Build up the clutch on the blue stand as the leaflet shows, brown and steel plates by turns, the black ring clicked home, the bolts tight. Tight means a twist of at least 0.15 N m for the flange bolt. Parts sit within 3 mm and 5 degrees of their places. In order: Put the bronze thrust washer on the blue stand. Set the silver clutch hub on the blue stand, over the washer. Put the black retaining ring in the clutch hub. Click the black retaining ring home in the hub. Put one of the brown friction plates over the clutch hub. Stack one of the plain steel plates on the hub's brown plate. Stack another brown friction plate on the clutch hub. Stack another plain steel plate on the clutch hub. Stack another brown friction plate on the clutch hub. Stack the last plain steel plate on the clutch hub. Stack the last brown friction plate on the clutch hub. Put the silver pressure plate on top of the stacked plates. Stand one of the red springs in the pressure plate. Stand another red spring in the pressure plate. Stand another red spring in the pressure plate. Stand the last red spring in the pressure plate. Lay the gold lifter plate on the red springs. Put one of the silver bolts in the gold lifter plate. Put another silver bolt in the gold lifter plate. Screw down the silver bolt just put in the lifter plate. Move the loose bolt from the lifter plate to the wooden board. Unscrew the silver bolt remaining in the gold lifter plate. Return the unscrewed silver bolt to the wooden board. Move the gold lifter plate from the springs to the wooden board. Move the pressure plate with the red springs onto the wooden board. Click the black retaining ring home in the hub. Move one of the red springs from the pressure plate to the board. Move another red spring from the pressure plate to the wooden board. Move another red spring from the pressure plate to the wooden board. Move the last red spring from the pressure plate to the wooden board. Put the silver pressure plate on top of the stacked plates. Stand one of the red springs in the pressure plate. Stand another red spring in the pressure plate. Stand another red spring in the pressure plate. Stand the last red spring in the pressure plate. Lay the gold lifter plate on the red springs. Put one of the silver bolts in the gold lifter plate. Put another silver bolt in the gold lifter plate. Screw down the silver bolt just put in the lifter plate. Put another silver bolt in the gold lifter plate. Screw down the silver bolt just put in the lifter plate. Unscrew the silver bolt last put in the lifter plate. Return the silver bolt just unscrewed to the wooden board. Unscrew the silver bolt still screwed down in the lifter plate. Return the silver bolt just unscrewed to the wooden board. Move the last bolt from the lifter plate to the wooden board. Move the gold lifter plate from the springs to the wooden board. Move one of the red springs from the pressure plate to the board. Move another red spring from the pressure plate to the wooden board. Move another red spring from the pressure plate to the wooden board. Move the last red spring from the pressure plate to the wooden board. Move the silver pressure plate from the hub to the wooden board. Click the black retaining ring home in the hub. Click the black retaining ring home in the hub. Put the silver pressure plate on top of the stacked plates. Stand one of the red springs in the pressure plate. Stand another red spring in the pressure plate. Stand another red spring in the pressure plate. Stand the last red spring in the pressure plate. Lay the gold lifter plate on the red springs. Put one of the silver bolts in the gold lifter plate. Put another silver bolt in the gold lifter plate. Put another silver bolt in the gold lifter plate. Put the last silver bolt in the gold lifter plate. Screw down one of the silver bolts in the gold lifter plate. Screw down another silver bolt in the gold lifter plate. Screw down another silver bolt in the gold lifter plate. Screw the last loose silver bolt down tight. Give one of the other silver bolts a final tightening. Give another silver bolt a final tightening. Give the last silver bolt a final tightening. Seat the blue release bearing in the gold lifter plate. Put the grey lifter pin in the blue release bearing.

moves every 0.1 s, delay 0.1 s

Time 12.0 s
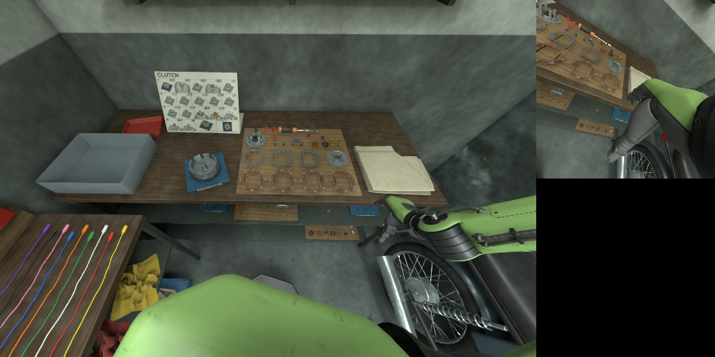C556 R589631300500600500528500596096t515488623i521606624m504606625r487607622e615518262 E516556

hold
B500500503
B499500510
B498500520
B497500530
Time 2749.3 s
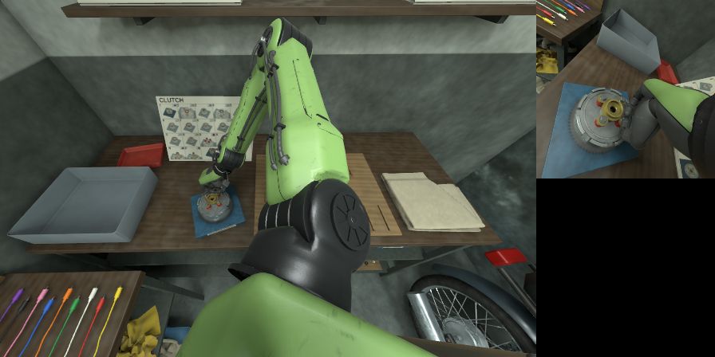C552 R453645344507600499402508518000t517535606i519555609m506545562r490543555e511533354 E434552

R500500500500504500500
R500500500500504500500
R500500500500504500500
R500500500500504501500
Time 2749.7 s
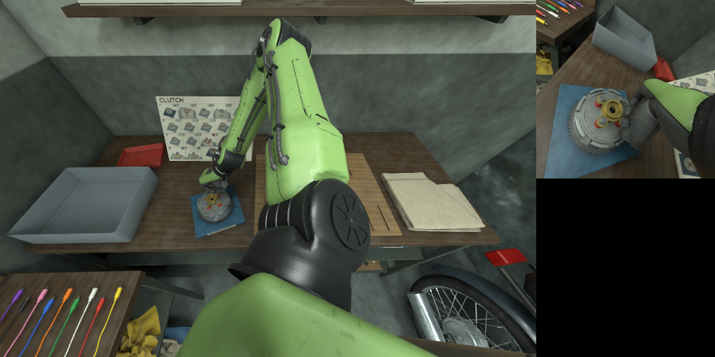C552 R453645344507600498403507524000t517535606i519555609m506545562r490543555e511533354 E434552

R500500500500504500500
R500500500501504500500
R501500500501503500500
R500500500500502500500
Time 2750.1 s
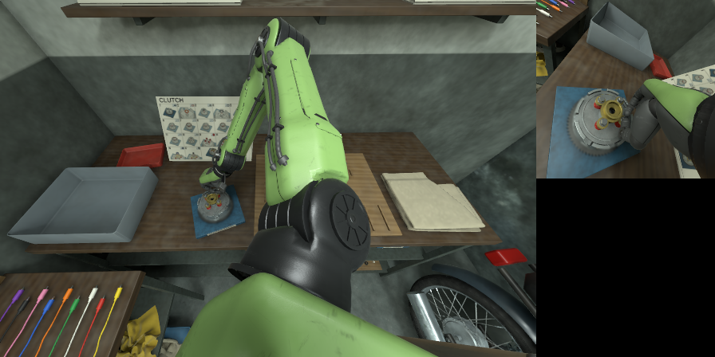C552 R453645344506600498405506529000t517535606i519555609m506545562r490543555e510533354 E434552

hold
R500500500500501500500
hold
hold
R501500500500502500500
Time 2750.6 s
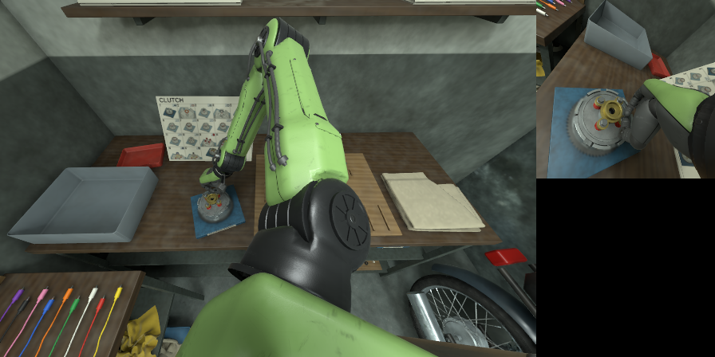C552 R453645344506600498405506531000t517535606i519555609m506545562r490543555e510533354 E434552

R501500500500503500500
R500500500500504500500
R500500500500504500500
R500500500501504500500
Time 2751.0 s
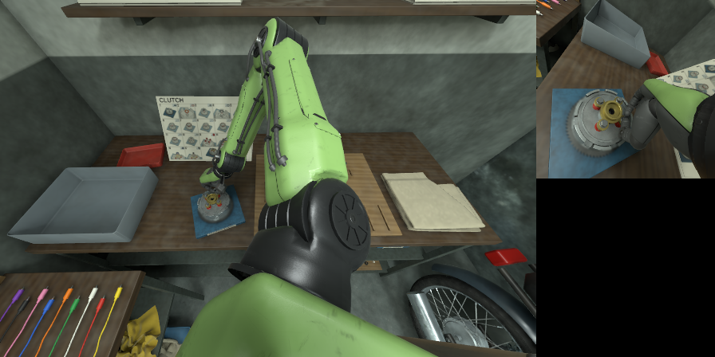C552 R453645344505600498406506535000t517535606i519555609m506545562r490543555e509533354 E434552

R500500500501504500500
R500500500500504501500
R501500501500503501500
Rt504521485
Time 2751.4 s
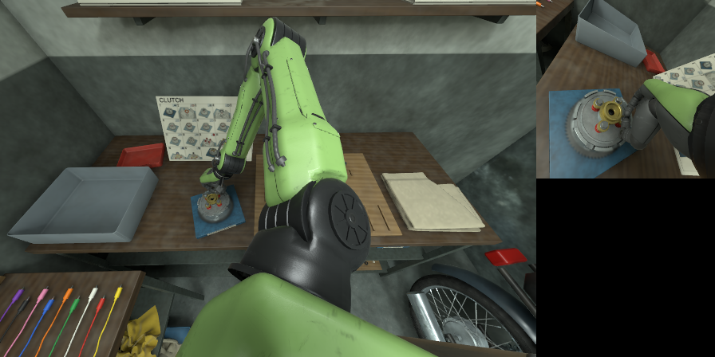C552 R454645344505600498408505539000t517535606i519556609m506545562r490543555e508533354 E434552

R500500500
R500500500500501500500
hold
hold
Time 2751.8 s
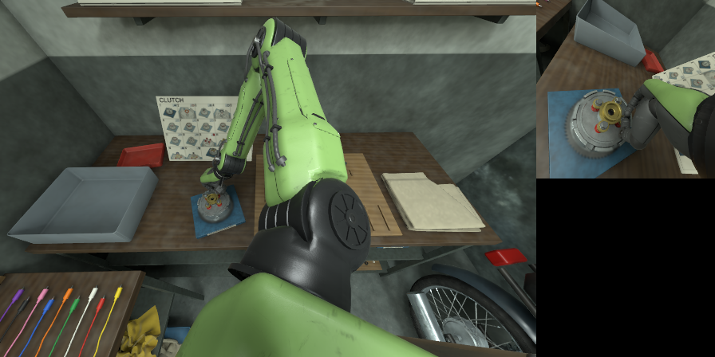C552 R454645345504600498409505540000t517535606i519555609m506545562r490543555e509533354 E434552

R500500500501502500500
R500500500501504500500
R500500500500504501500
R500500500500504501500
R500500500500505501500
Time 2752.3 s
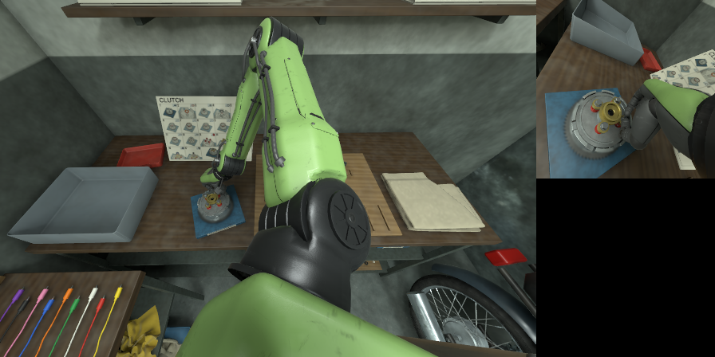C552 R454645345504600499410504544000t517535606i519555609m506545562r490543555e507533354 E434552

R500500500501504500500
hold
R500500500500501500500
hold
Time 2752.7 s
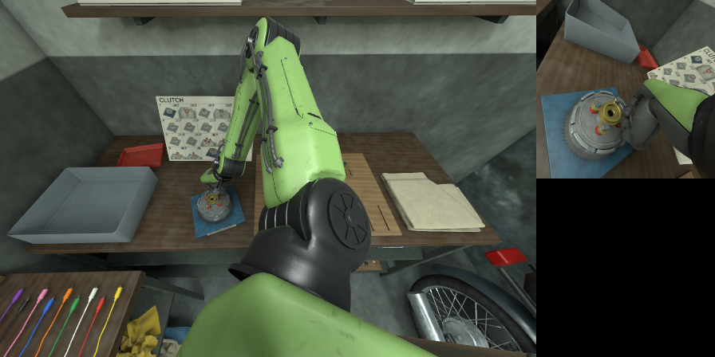C552 R454645345503600500412503548000t517535607i519556609m506545562r490543555e506533353 E434552

hold
hold
Rt502512493i502489493
Rt501500500i500499500
Rt500498500i500501500
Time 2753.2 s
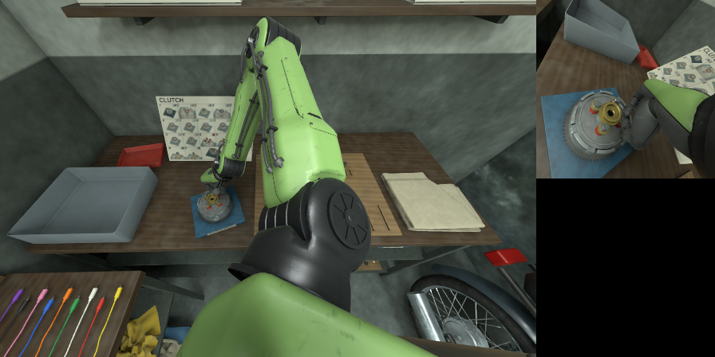C552 R454645345503600499412503548000t517535607i519555609m506545562r490543555e506533353 E434552

Rt500497500i499503500
Rt500496500i500505500
Rt500494500i499509499m500499504r500498504
Rt500497500i499507499m500499506r500497506
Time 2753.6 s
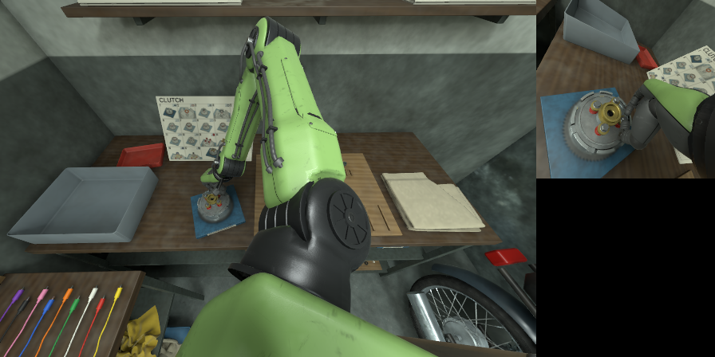C552 R454645345503600499413503548005t517531607i518559609m506545562r490543555e506533353 E434552

Ri499504499m500500507r500497507
R500500500t501501500m500500506r500499506
Rm500500506r500500505
hold
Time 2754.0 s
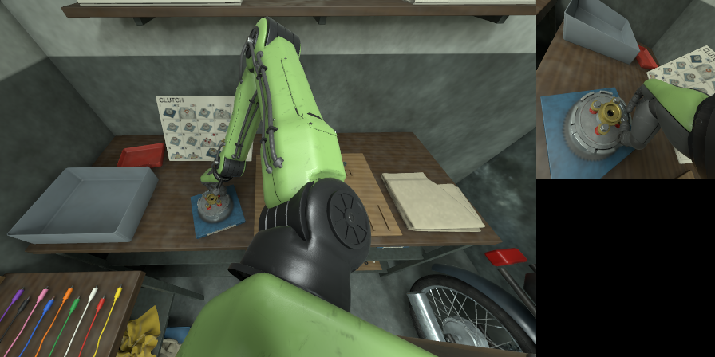C552 R454645345503600499413503548010t517529607i517565608m506544571r490540563e505533353 E434552

hold
hold
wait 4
R501494500501500502500
R501489500503499504500t500495500i500504500
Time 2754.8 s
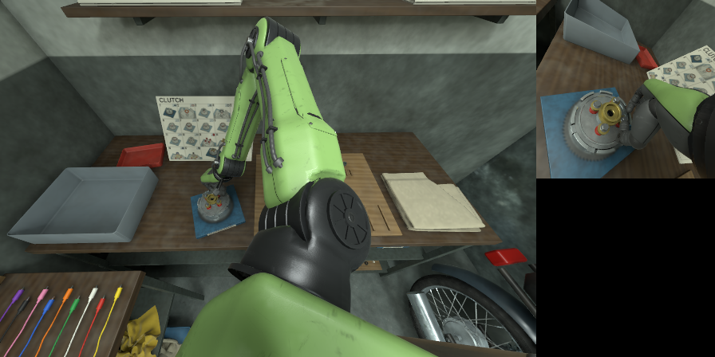C552 R454645345503600499413503548009t518530606i517565608m507544574r490540566e506533353 E434552

R504489502504497505500t499490502i499509500
R506493506505495504500
R510504516504494503500t499495500
R514514527503494502500
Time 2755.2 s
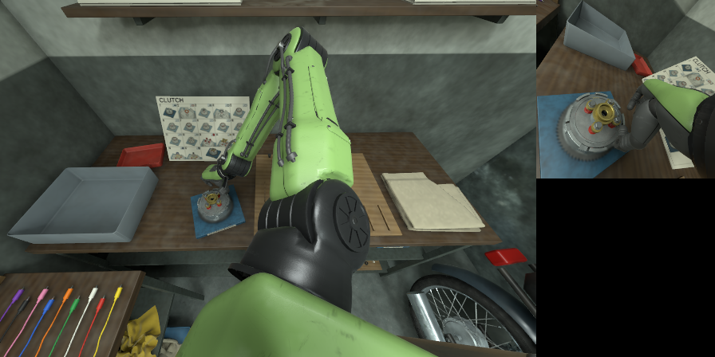C552 R455641347496600506410494543022t517521608i517573608m506544574r490540566e519537355 E434552

R518522535501495502500
R521525538500495501500t500500499
R523524540498495500500
R524520540497495499500
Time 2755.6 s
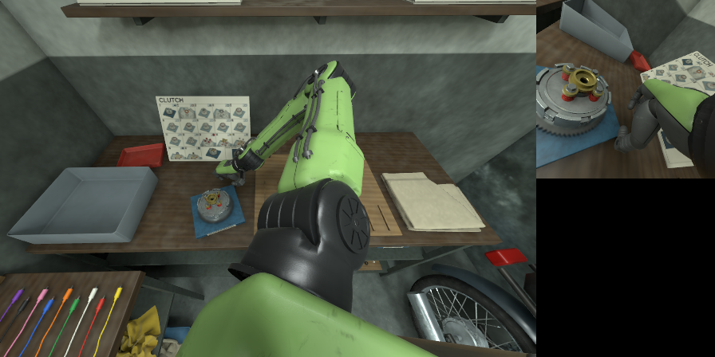C552 R463651362494600506407492536023t517521607i516574608m506544574r490540566e539550353 E434552

R526515540496496499500
R529510539496496499500
R533507538496496499500
R537504535496496498500
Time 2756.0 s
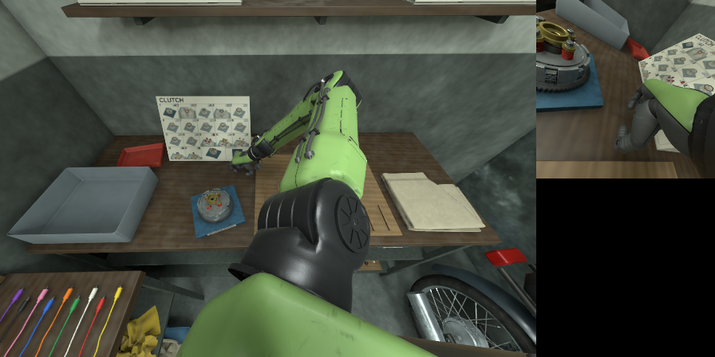C552 R476657379495600500405495530023t517521606i516574608m506544574r490540566e543555351 E434552

R541502531497496498500
R543501528498496499500
R546500523498497500500
R548499519498498500500
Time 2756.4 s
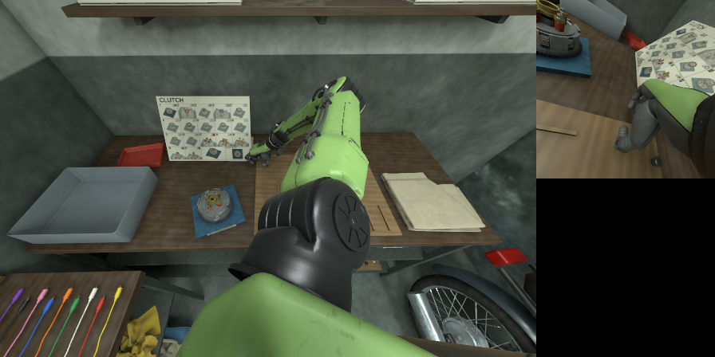C552 R494658393496600495403498524023t517521606i516574608m506544574r490540566e546557350 E434552

R550499516499498499500
R550499513
R550498509
R552498505500499500500
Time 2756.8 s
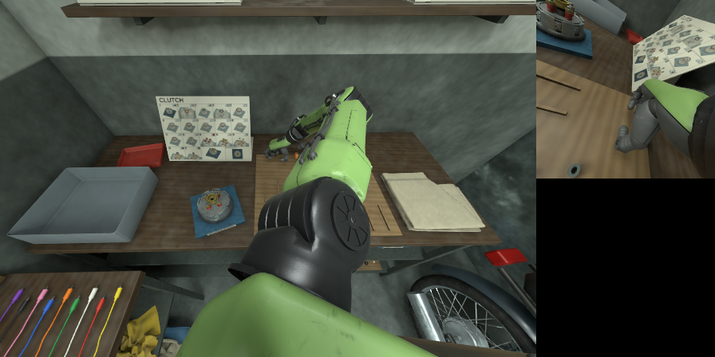C552 R515657399497600494402498522023t517521606i516574608m506544574r490540566e551562348 E434552

R553498502
R552498500
R551498497500501499500
R550499494501501499500
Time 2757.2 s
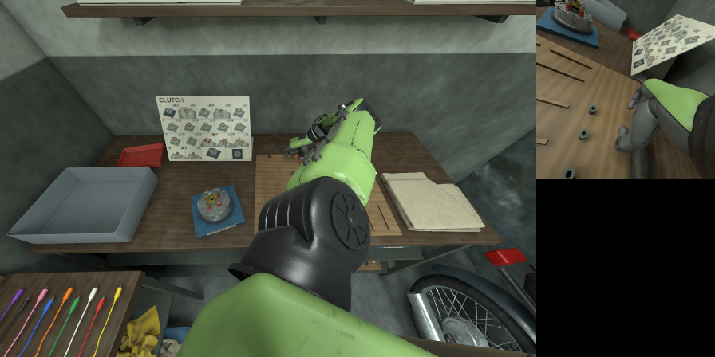C552 R538656400496600494402498521023t517521606i516574608m506544574r490540566e557567344 E434552

R546502491502501499500
R539504490502501499500
R529505491502501498500
R520505493
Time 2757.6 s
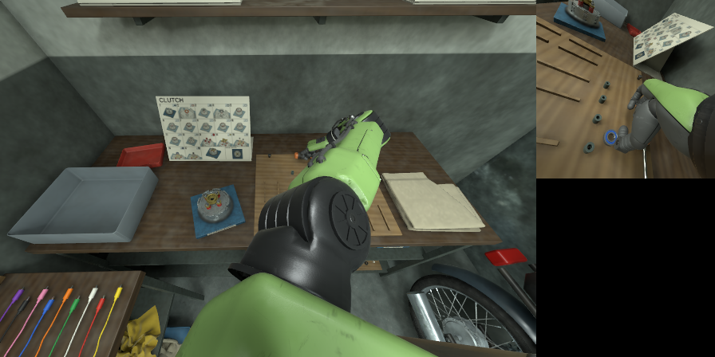C552 R557657396497600497403498523023t517521606i516574608m506544574r490540566e563571339 E434552

R512504495501501499500
R507502497
R503501498
R501500499
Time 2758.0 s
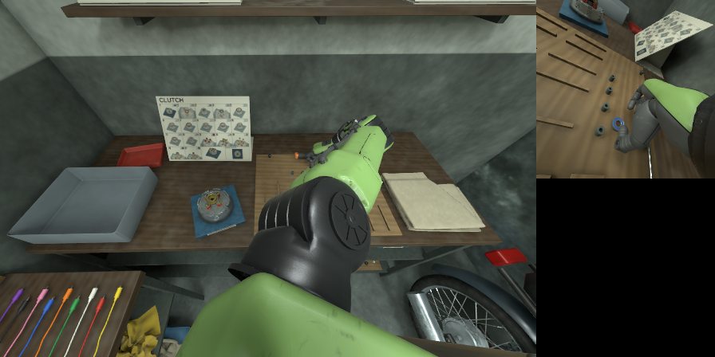C552 R562659395498600498403499524023t517521606i516574608m506544574r490540566e565573337 E434552

hold
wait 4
R500506500501503499500
R500512500501506499500
R500513500501506499500
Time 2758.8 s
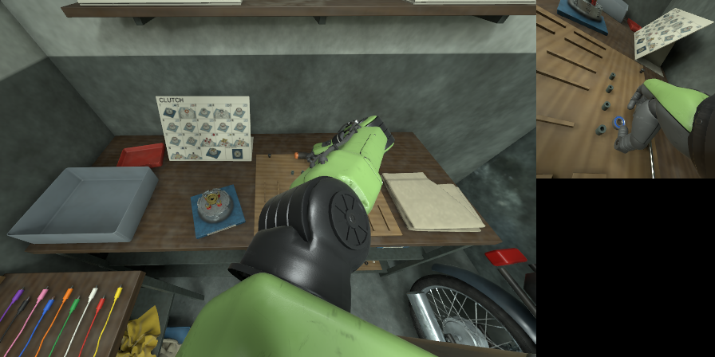C552 R562660395499600498404500527023t517521606i516574608m506544574r490540566e565573337 E434552

R499510500501505499500
R500508500501504500500
R500505500
R500502500501501500500
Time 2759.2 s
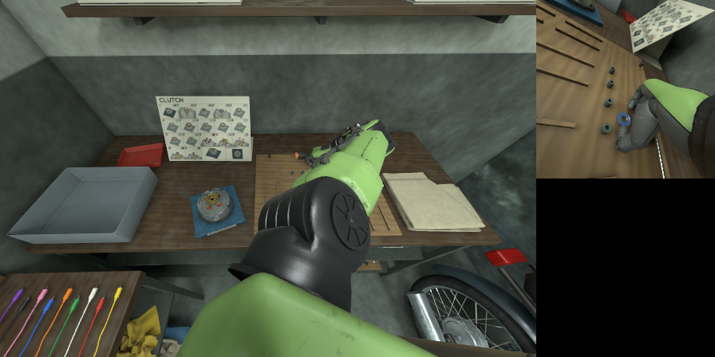C552 R562665395500600500406500533023t517521606i516574608m506544574r490540566e566575335 E434552

hold
hold
Rt500504500i500495500
Rt501505500i501495500
Ri501495500
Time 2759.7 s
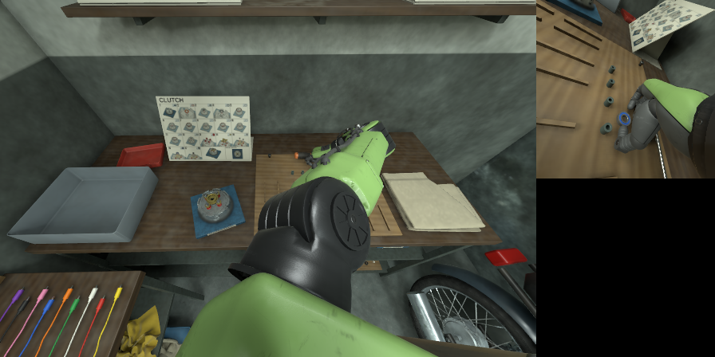C552 R562665395500600500406500534022t517521606i516573608m506544574r490540566e567576335 E434552

Rt500503500i501495500
Ri501495500
Rt500501500i500495500
Rt500502500i500495500
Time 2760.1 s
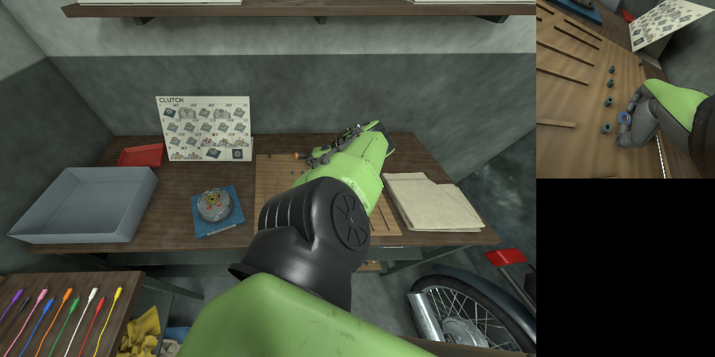C552 R562665395500600500406500534013t517526606i518566608m506544574r490540566e567576335 E434552

Rt500499500i500499500
Rt500502499i500497498
Rt500504498i501496497m500500497r500500497
Rt500505498i501495497
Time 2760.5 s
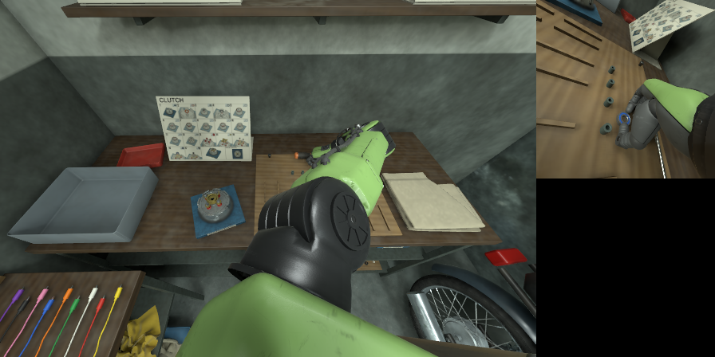C552 R562665395500600500406500534013t517526607i518564608m507544574r490540566e567576335 E434552

Rt500506498i501493497m500500497
Ri501492497m500500497r500500497
Rm500500497
Rm500500497r500500497
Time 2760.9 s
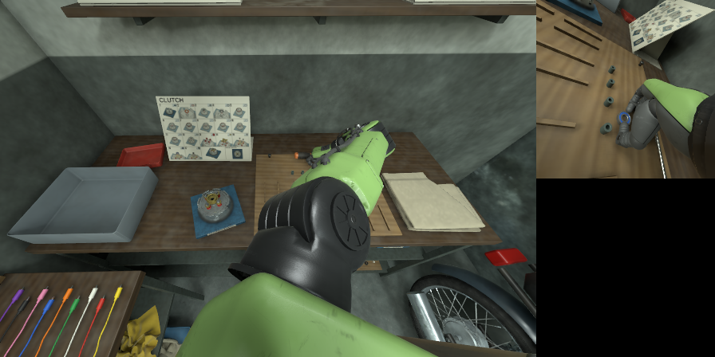C552 R562665395500600500406500534012t517527607i517565608m507544570r490540562e567576335 E434552

hold
R500496499m500500497r500501497e500495500
R500490499e500489500
R499486499e500485500
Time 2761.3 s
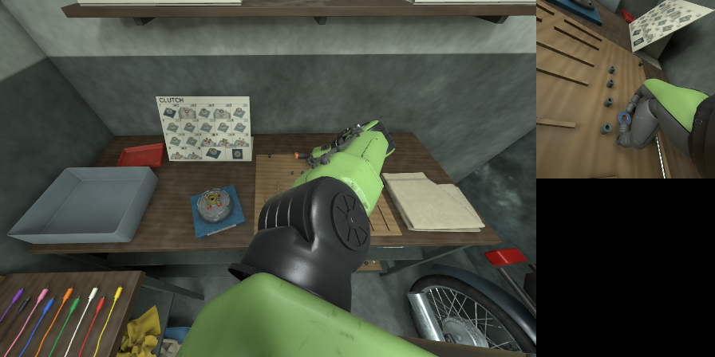C552 R562665395500600500406500534012t517527607i517564608m507544567r490540559e567576335 E434552

R499489499t500506497m500500497r500501498e500489500
hold
R500499500
Rm500501499r500501499
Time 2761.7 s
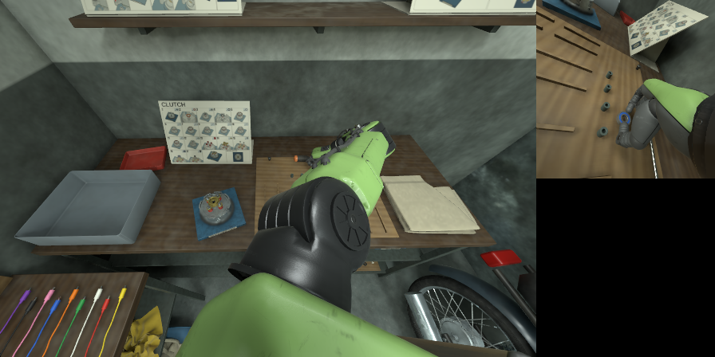C552 R562665395500600500406500534012t517527607i517564608m507544563r490542556e567576335 E434552

hold
hold
hold
hold
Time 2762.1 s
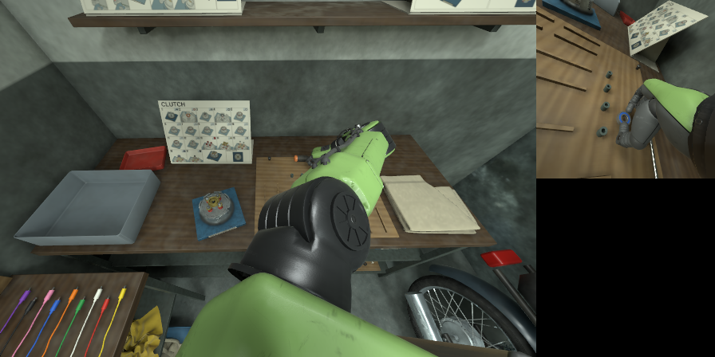C552 R562665395500600500406500534012t517527607i517564608m507545562r490543556e567576335 E434552

hold
R495494502497500499500
R489489504495500499500
R474489507494501498500
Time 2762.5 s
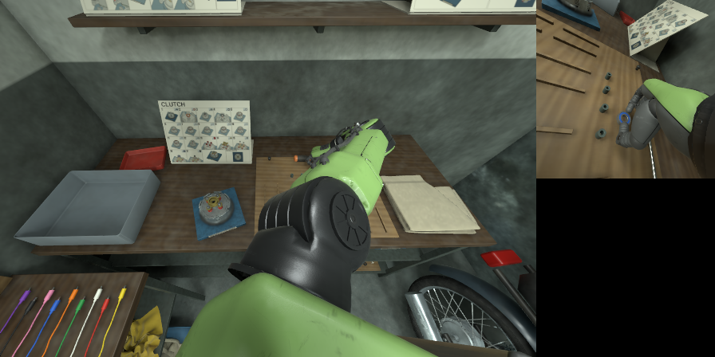C552 R561664395501600498406501534012t517527607i517564608m507545562r490543556e566575336 E434552

R460493509494501498500
R450497508495502499500
R447500505496502499500
R447501501497501500500
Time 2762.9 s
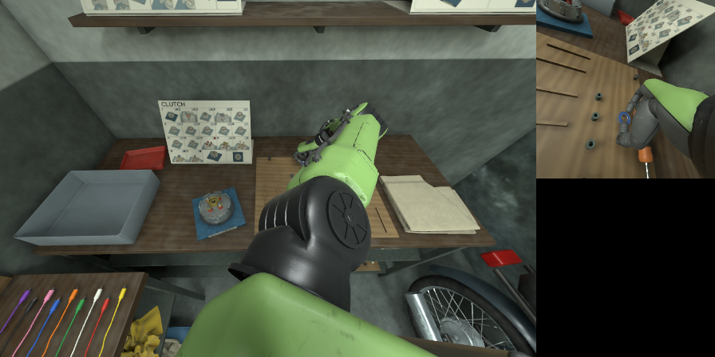C552 R543661398502599489407506536012t517527607i517564608m507545562r490543556e560568341 E434552

R448500499498501500500
R448500496499502501500
R448500493499502501500
R448500491500502501500
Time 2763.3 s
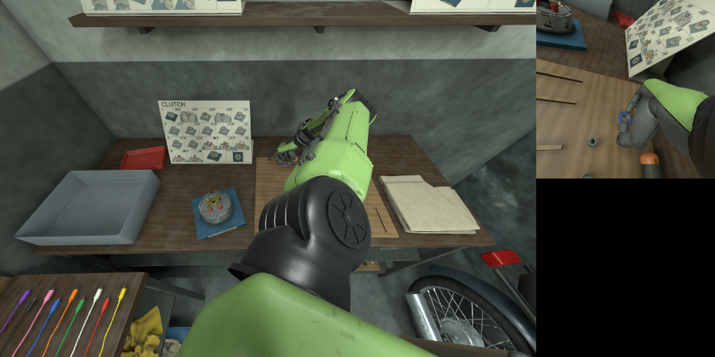C552 R521662397502599486408507538012t517527607i517564608m507545562r490543556e553562347 E434552

R448498488500502501500
R450497485500502501500
R451496482501502501500
R452495479501503501500
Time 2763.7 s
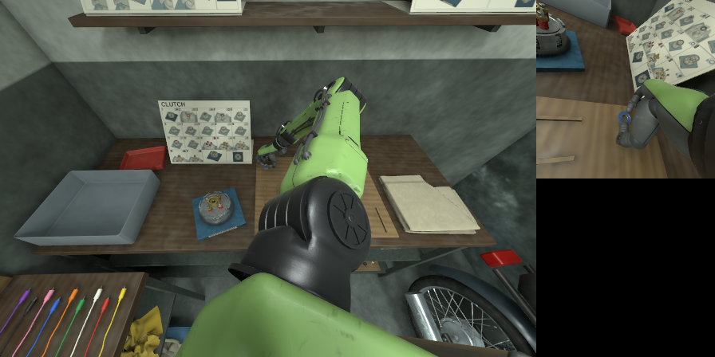C552 R498661391501599486409507540012t517527607i517564608m507545562r490543556e546558350 E434552

R453492477500503501500
R455490475500503501500
R456488472501503502500
R458486470501502502500
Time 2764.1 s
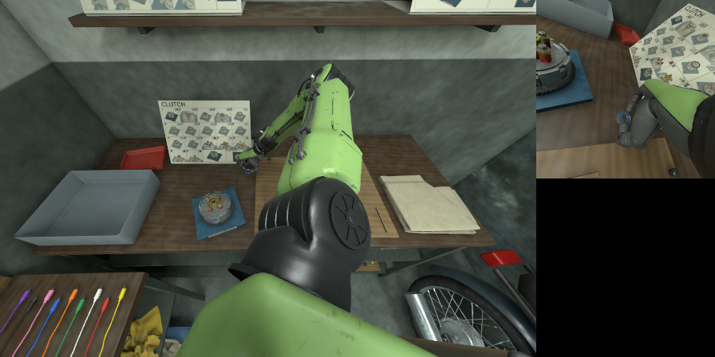C552 R478658381500599487411506545012t517527607i517564608m507545562r490543556e538552353 E434552

R461484469501502502500
R463482467500503502500
R465481465500504502500
R469481462501504501500
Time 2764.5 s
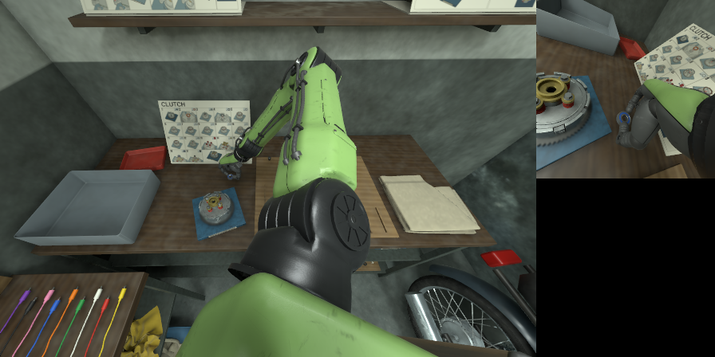C552 R461650367497599488413503549012t517527607i517564608m507545562r490543556e529545355 E434552

R473481459502504501500
R480483457503505500500
R487488459504506499500
R494496466504507498500
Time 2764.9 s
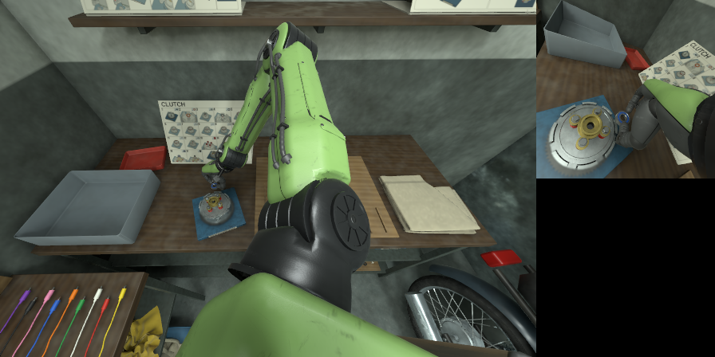C552 R451643350496600492417501555012t517527607i517564608m507545562r490543556e514535354 E434552

R499503473504507498500
R501507482504505498500
R502507489503503499500
R502506494501502499500
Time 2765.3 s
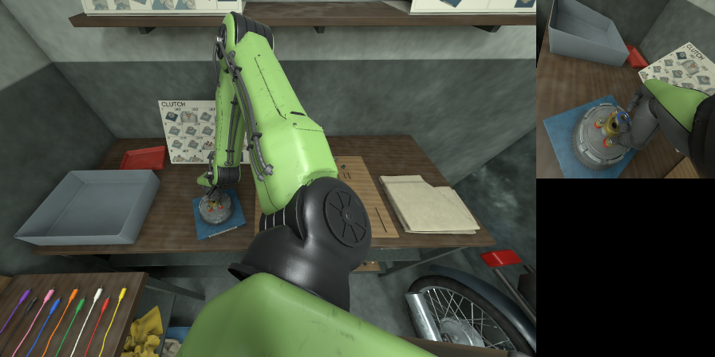C552 R451644340499600499422500562012t517527607i517564608m507545562r490543556e493530350 E434552

R502504496
R501502498500501500500
Rt500507497i502492497
hold
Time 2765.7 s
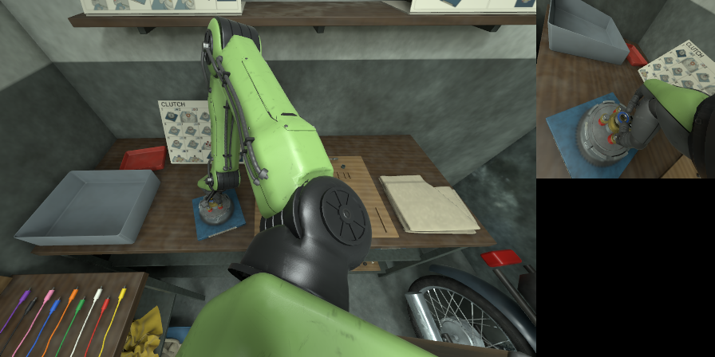C552 R451646338499600499423500564012t517527607i517564608m507545562r490543556e487531348 E434552

hold
hold
hold
hold
R500495501500501502500
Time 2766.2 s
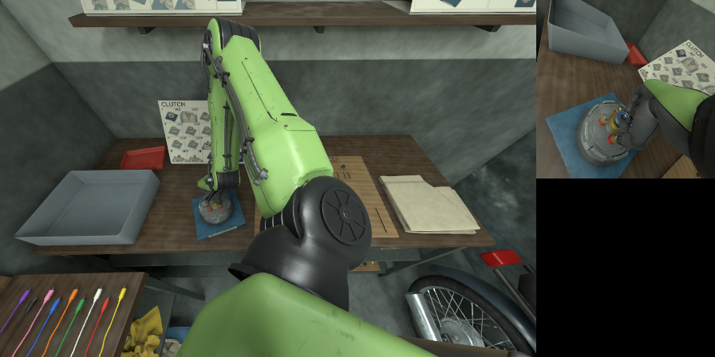C552 R451646338499600499423500564012t517528607i518564609m507545562r490543556e487531348 E434552

R501491502499502503500
R502490501499503504500
R502491500499503504500
R501493500499502503500
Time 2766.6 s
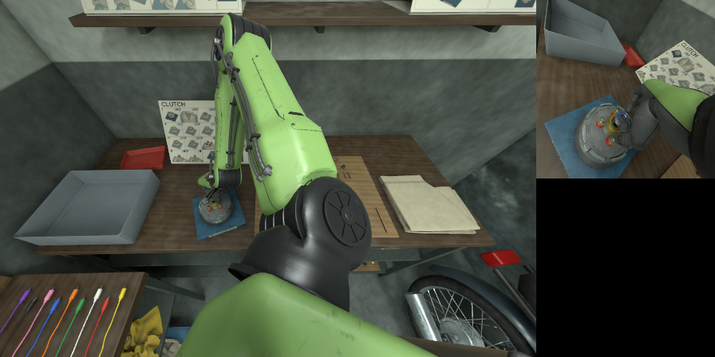C552 R451643339495600498425498566012t517528607i518564609m507545562r490543556e492530350 E434552

R500495500499501502500
hold
hold
hold
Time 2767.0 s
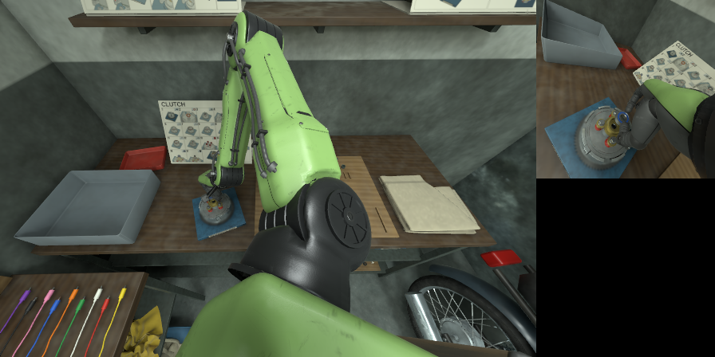C552 R451640339492600497427496568012t517528607i518564609m507545562r490543556e497530351 E434552

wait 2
R500501500
R500502500e501503500
R500503500e502504500
R500503500e501504500
R500503500e500503500
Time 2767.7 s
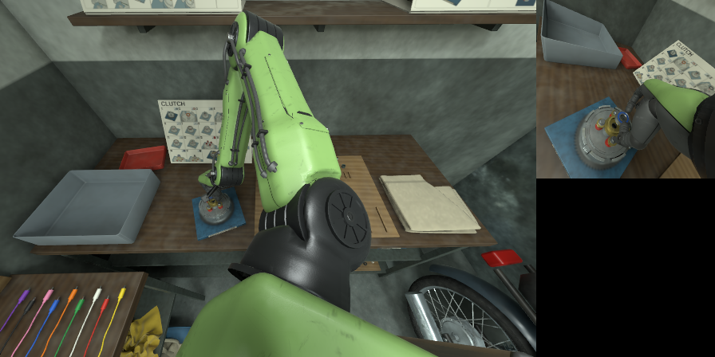C552 R451640339492600497427496568012t517528607i518564609m507545562r490543556e497530351 E434552

R500504499e500504500
R500504499e500504500
R499504500e500504500
R499505500e500505500
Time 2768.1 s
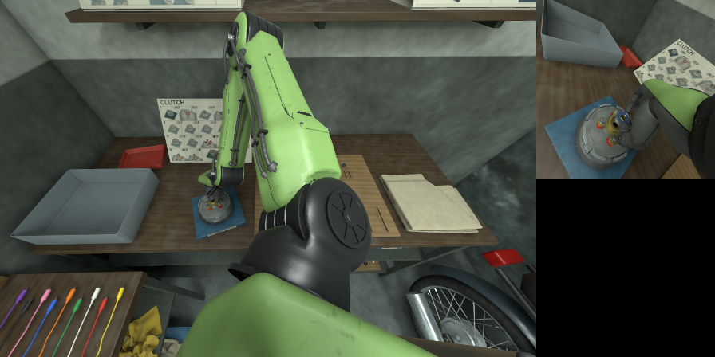C552 R452640339492600497427496568012t517528607i518564609m507545562r490543556e497530351 E434552

R500505500e500505500
R500505500e500505500
R500505500e500505500
R500505499e500505500
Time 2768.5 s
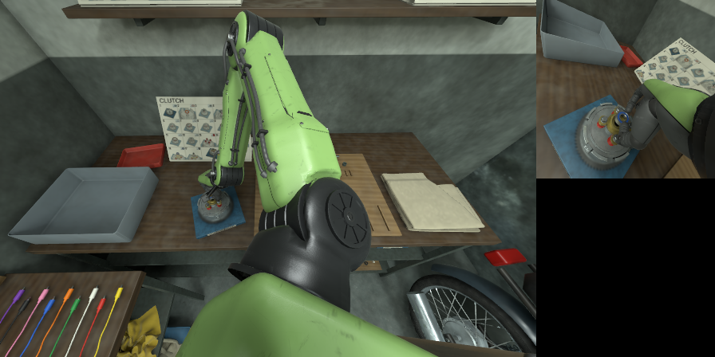C552 R451640339492600497427496568012t517528607i518564609m507545562r490543556e497530351 E434552

R500504499e500504500
R500504500e500504500
R500503500e500503500
R500503500e500503500
